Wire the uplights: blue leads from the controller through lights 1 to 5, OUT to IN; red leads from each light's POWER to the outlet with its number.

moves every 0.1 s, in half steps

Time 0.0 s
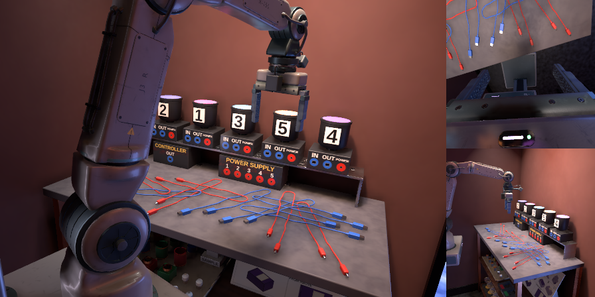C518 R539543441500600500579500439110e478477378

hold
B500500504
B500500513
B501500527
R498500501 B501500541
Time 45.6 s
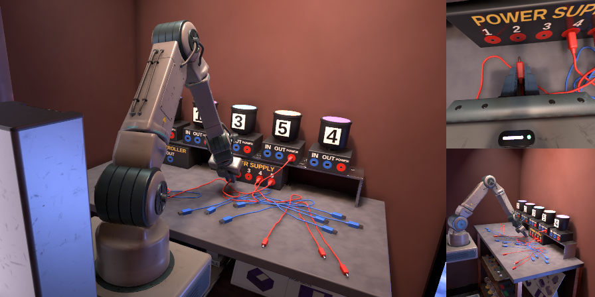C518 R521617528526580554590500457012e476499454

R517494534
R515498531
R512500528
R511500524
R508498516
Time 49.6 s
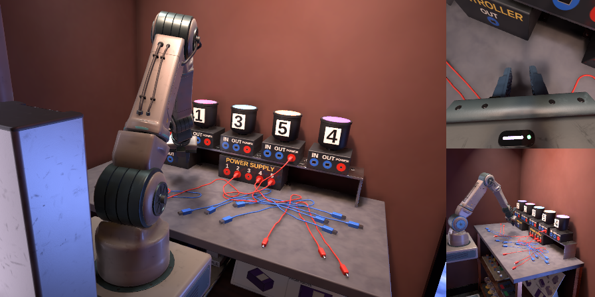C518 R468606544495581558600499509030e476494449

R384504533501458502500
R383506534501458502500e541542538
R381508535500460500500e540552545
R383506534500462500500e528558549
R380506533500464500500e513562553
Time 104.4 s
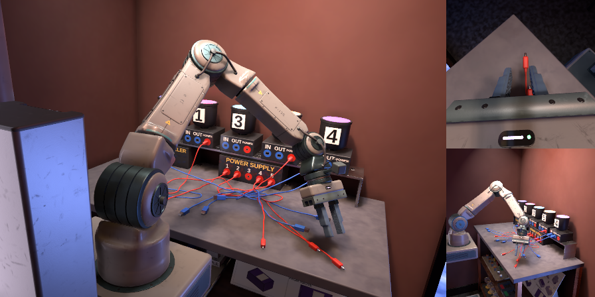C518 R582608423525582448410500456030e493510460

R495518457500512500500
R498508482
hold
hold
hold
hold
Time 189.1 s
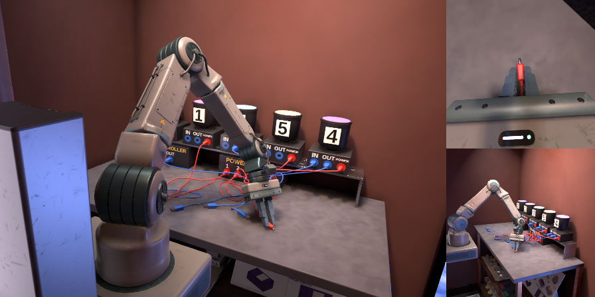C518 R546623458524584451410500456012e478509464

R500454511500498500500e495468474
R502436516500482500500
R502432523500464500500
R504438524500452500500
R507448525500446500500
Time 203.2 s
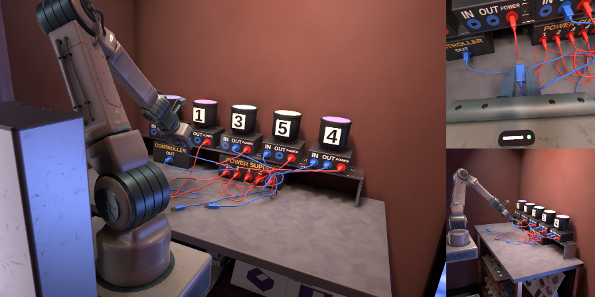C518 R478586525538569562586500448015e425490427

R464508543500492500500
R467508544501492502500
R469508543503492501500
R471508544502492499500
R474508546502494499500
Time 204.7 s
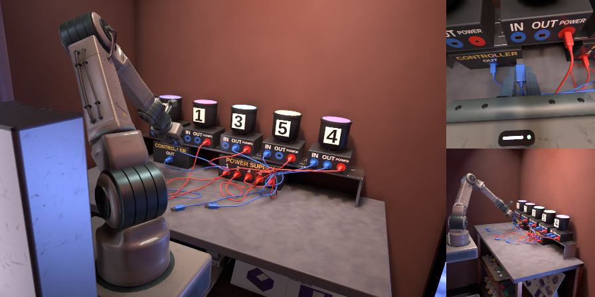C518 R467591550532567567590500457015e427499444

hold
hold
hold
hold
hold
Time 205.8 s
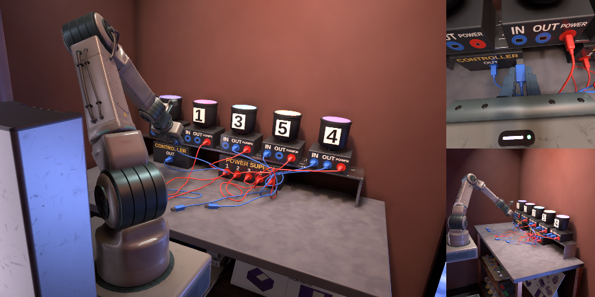C518 R468590553532567567590500457015e428499445

R518496538498498501500
R516498532
R511498526e531502521
R510500522e523504517
R509498520e518506515
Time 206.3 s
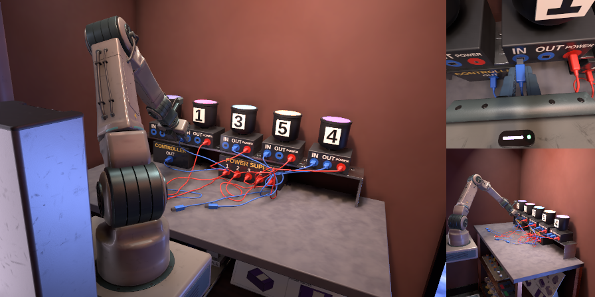C518 R472590561531568567591500458015e438500451

R509500518e515506512
Re512504509
R503500508
hold
hold
R504500511503500501500
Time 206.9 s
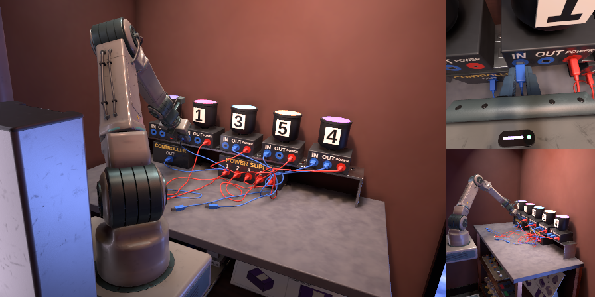C518 R473590562531568566591500457015e440500452

R506500517504500501500
R507502521506500498500
R508502523506500498500
R506502517500500500500
R505500515495500504500
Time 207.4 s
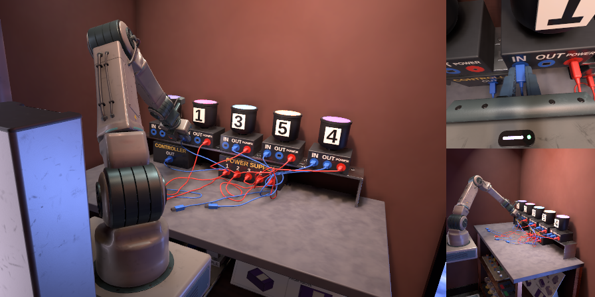C518 R473590563532567567590500457015e439501454

R505498515495500504500
hold
hold
hold
R502500510504500499500
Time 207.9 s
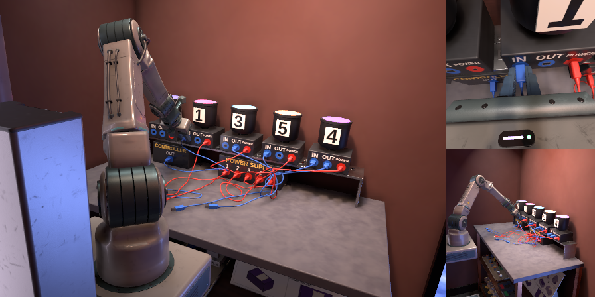C518 R473590563531569565590500457015e444500454

R499500503506500498500
R497500499
R499498496
R496498495
hold
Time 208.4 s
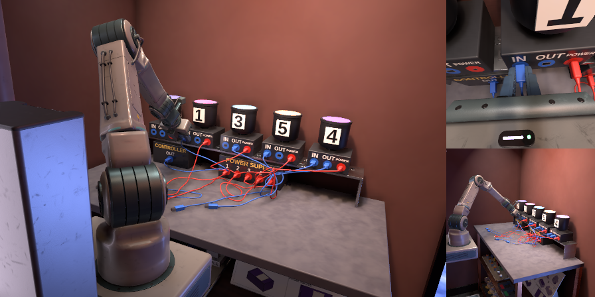C518 R473590563532568567590500457015e440501453

hold
R496498495500498500515
hold
R497498497500500500500
hold
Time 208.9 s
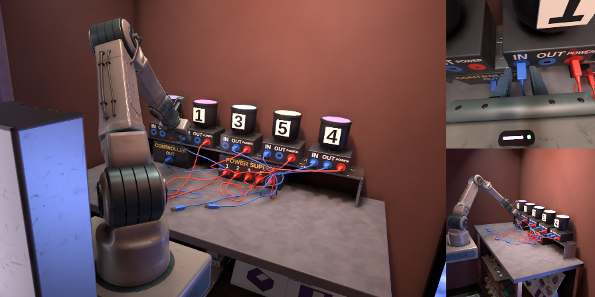C518 R472589562531567567591500458030e439500452

R497492491
R492476473500498500500
R484466457498484501500
R478470446496464501500
R479482442496452501505
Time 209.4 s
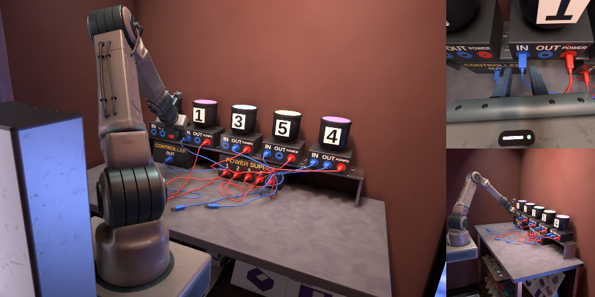C518 R469584554522568570595500470030e444492444

R480496444494446502500
R482504449494444502500e602468470
R489508453496442501500e575482477
R484518450494440500500e553492489
R487520454494442500500
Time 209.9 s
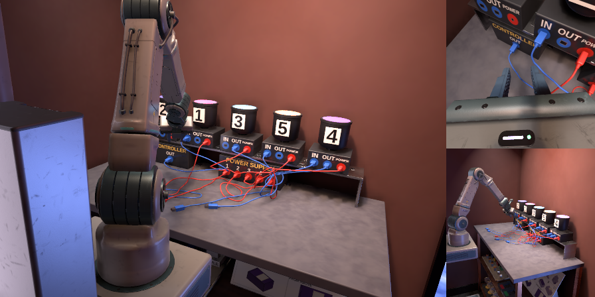C518 R465585541485571569598499522035e464485436

R493520456494444500500
R493520458496444499500
R494520460496442499500
R496520461496442499500
R498520460497444497500
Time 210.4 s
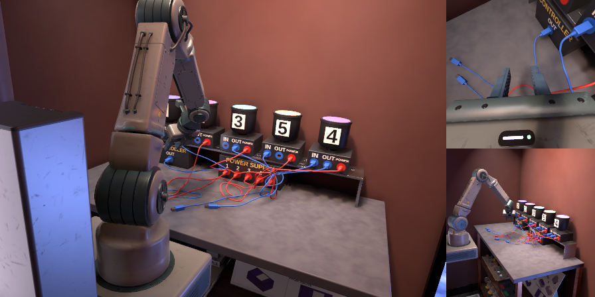C518 R462590529454574548572500569035e471487440

R498520458497444497500
R498520458497442497500
R500518460499444496500
R500520458499444496500
R499520456499444496500
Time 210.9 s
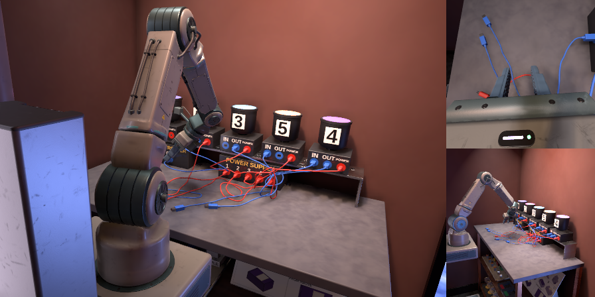C518 R462596518439577517526500596035e475492447

R501520457499444496500
R503520454499444496500
R504522452501442496500
R505526449501442496500
R506526447501444497500
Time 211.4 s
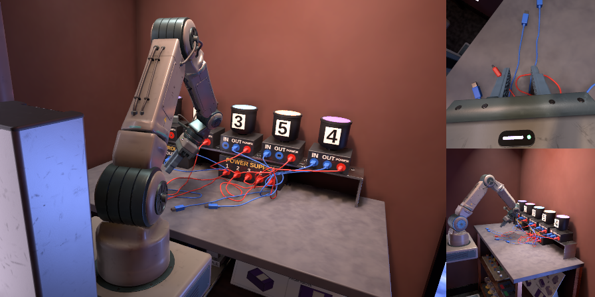C518 R463602505443580484472500596035e475497452

R507528442501446497500
R508530440501456497500
R506530445501470497500
R505522460501484497500
R502508482
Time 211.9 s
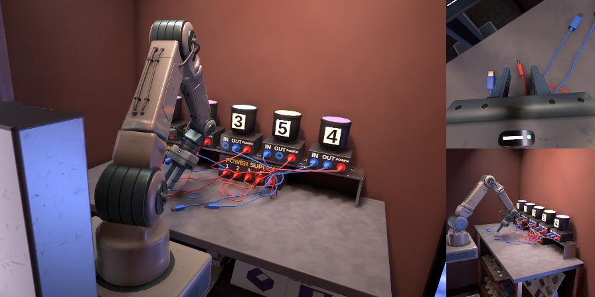C518 R464610491454582466441500581035e474498454

R501500496
R500500500500500500500
hold
R496514499500502500500
R490538495500506500500
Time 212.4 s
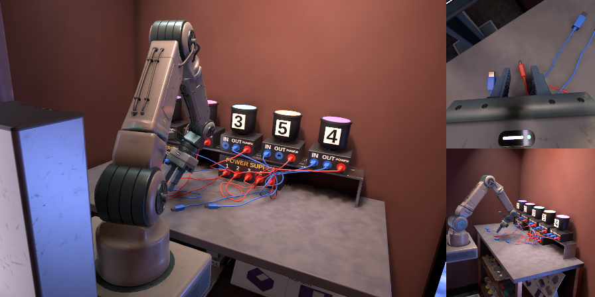C518 R463612490453582467442500581035e474498454

R487554492500506500500
R491556493500504500500
R494542496
R497522499
R500508500
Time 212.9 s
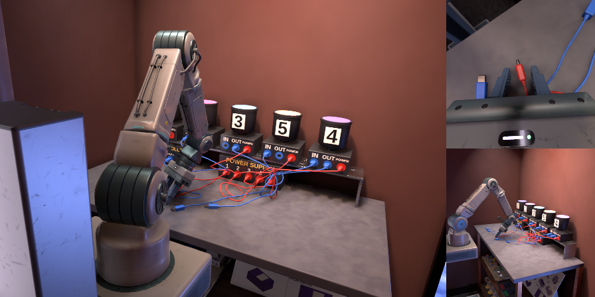C518 R462623489453582468444500583035e475503459

R500504500500500500465
hold
hold
hold
hold
hold
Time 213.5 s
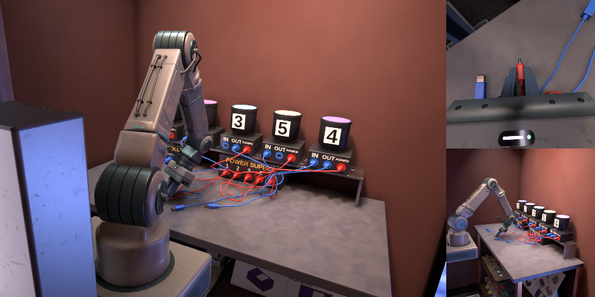C518 R461623489452582468444499583012e475503459

R507480502499502498500
R510456509499508498500
R505440526500524500500
R498438541498540501500
R491448550498548501500
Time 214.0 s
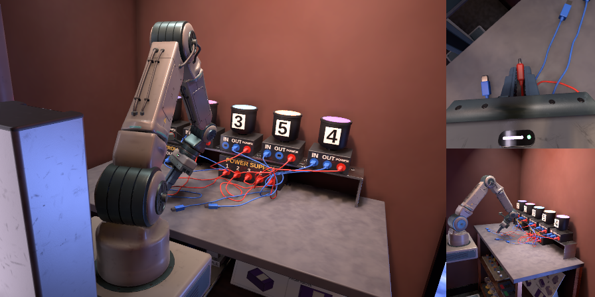C518 R463611494448582476459500591012e474498454

R484462550500554500500
R482472551502556499500
R482478551502556499500
R482482549500556500500
R484484549500556500500
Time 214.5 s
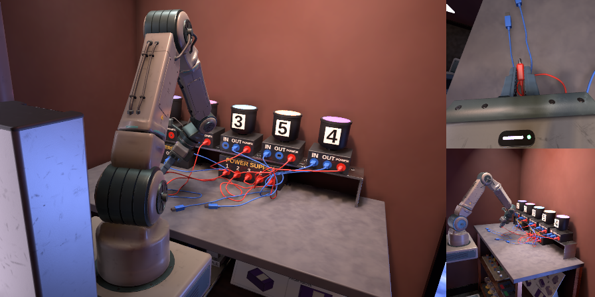C518 R458604508443582506510500599012e472493448

R485488546500556500500e492484477
R487488545500556500500
R486488543500556500500
R486488543501556497500
R488488543501556497500
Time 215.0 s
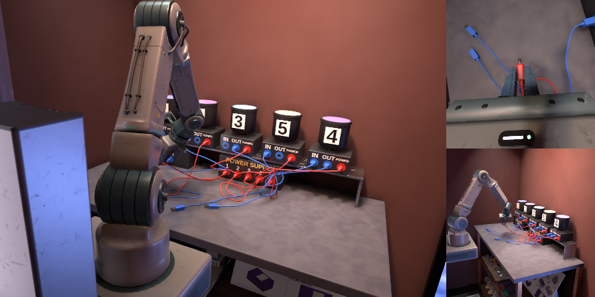C518 R454600521454582534560500580012e467489442

R490488544500556500500
R490490542500556500500
R488488543499556498500
R489486540499556498500
R492488541501556497500
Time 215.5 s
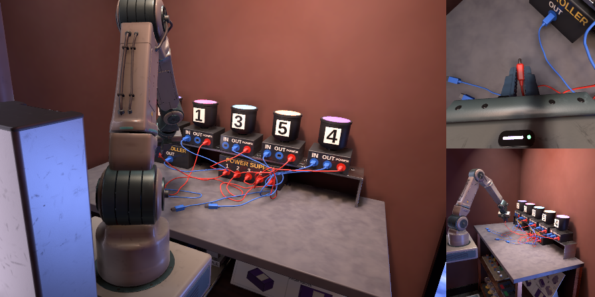C518 R451597532478582553592500539012e458487439

R491490539499554498500
R491488539500550500500
R491488539500550500500
R493488541499550498500
R491488546501550497500
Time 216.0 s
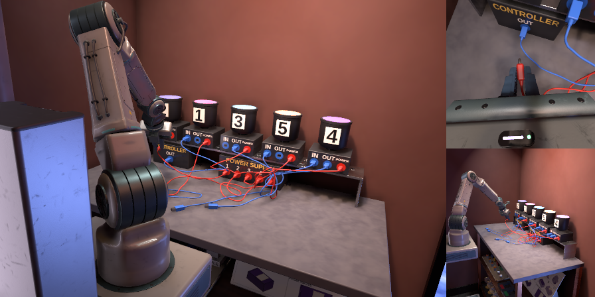C518 R449594543504582557600501492012e430495440

R493486551501550497500e361600514
R499484556502546499500e370624524
R505488554502532499500e397632533
R509492548502520499500e425638540
R509496531e457602528
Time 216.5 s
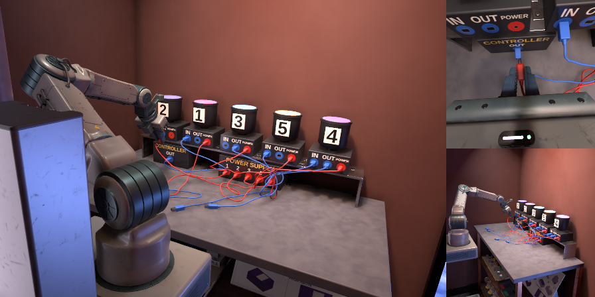C518 R449590557524582552591500458012e399528448

R502498512
hold
hold
R503502501500502500500
hold
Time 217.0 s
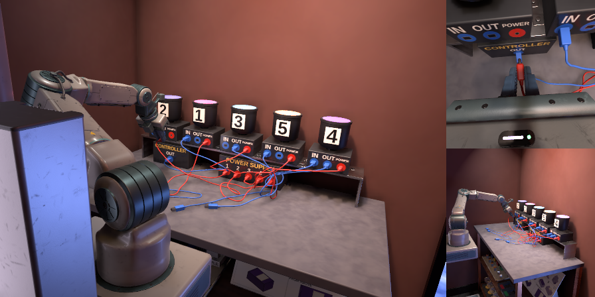C518 R449590559524582552590500457012e397533449

R499496498508496504500
R489490493523486511500
R483482489538480510500
R486480486540484500500e504440452
R493482486536494489500e476488458
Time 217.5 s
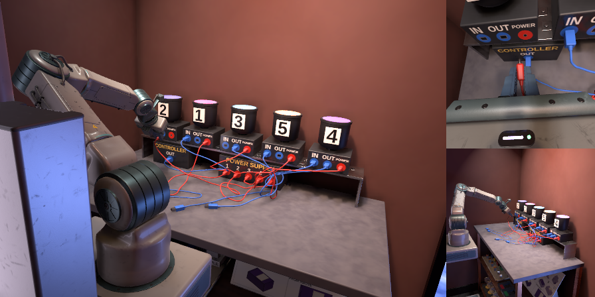C518 R447587557514568572594513469012e399521441

R496486489531500480500e448540462
R501486491526506473500e436570466
R504488494517512470500e449562472
R505494496509516471500e477524483
R508500499501516478500
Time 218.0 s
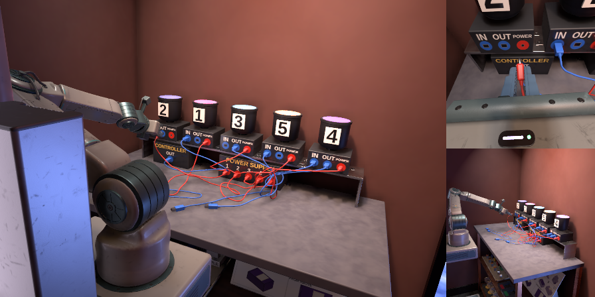C518 R447584554534547581593497463012e387531433

R511506500493516486500
R508508505489514493500e635358545
R503498509485512501500e639390548
R503504508477514508500
R503514509471510519500
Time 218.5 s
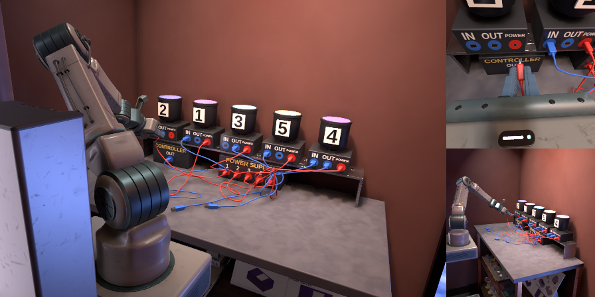C518 R449586556547555569587487452012e417504443

R506520511466504529500
R503520514465494538500
R499518515471488538500e612488538
R500510511484490525500e559498521
Re518502508
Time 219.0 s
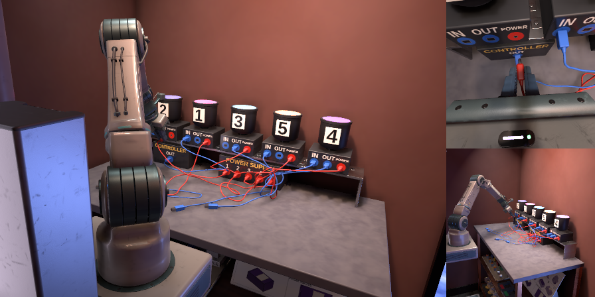C518 R450590559525581552590500457012e445499453

hold
R497502499
R499502504
R506500517
R511496530
